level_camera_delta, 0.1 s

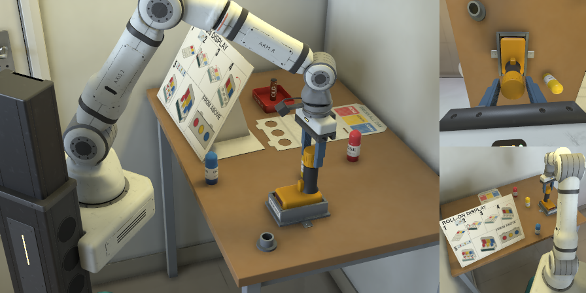R 216 869 1311, -1 100 -1, -39 0 92, 48. Base. Camera 1024, 0 54 84, 100 1 0

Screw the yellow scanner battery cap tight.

R500501500500492500500 B500500500
